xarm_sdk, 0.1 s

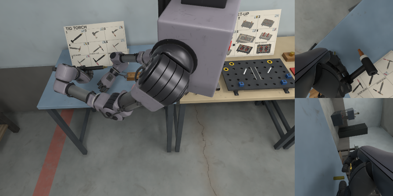R 580 -89 881, 62 33 -71, -24 94 23, 9, tips 15 29 108, 22 63 110, 5 43 74, -11 40 66, -27 37 60. L 613 -59 1088, 28 -94 -20, 11 -17 98, 14, tips 16 -31 124, 22 -60 125, 5 -60 125, -12 -60 121, -30 -55 109. Base. Camera -70 531 1803, 29 -56 -78, -92 -38 -7
right.set_servo_cartesian([580.1, -89.4, 881.4, 162.1, 41.9, -178.0])
right.set_gripper_position(83)
right.move_thumb(15.5, 29.1, 108.3)
right.move_index(22.4, 63.4, 109.7)
right.move_middle(5.0, 43.3, 74.2)
right.move_ring(-11.3, 39.9, 66.4)
right.move_little(-27.0, 37.4, 59.7)
left.set_servo_cartesian([613.1, -58.9, 1087.7, 101.4, 2.9, 17.2])
left.set_gripper_position(127)
left.move_thumb(15.6, -31.0, 123.8)
left.move_index(21.6, -60.5, 125.5)
left.move_middle(5.0, -60.1, 125.3)
left.move_ring(-11.9, -59.7, 121.4)
left.move_little(-29.8, -55.2, 109.3)
base.move(0.0, 0.0, 0.0)

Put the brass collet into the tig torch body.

right.set_servo_cartesian([583.2, -87.4, 877.8, 162.2, 41.9, -177.9])
right.move_thumb(15.2, 29.3, 108.7)
right.move_index(22.2, 63.3, 109.8)
right.move_middle(5.0, 43.3, 73.5)
right.move_ring(-11.3, 39.9, 66.5)
right.move_little(-27.2, 37.3, 59.1)
left.set_servo_cartesian([613.1, -58.8, 1088.0, 101.4, 2.9, 17.2])
left.set_gripper_position(0)
left.move_thumb(21.2, -69.3, 104.9)
left.move_index(19.6, -38.8, 116.2)
left.move_middle(5.0, -49.4, 120.9)
left.move_ring(-12.8, -56.0, 120.3)
left.move_little(-30.2, -55.0, 109.3)
